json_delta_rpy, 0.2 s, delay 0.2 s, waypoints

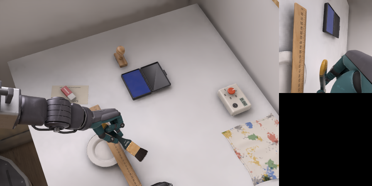R 637 -171 78, 31 -58 -75, 82 56 -10, 0, tips 15 37 121, 16 63 122, 7 33 70, -8 28 65, -17 31 57. Camera 461 -632 1103, 25 48 -84, 91 -41 4

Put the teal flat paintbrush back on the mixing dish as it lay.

{"arm": {"position": {"x": -19.7, "y": 8.0, "z": -1.7}, "rotation": {"roll": -2.0, "pitch": -1.9, "yaw": -11.7}, "thumb": {"thumb_x": 1.8, "thumb_y": 12.9, "thumb_z": -5.0}, "index": {"index_x": 1.8, "index_y": -12.4, "index_z": -3.1}, "middle": {"middle_x": 0.0, "middle_y": -0.5, "middle_z": 0.6}, "ring": {"ring_x": -0.2, "ring_y": 0.1, "ring_z": -0.4}, "little": {"little_x": 0.4, "little_y": 0.1, "little_z": 0.7}}}
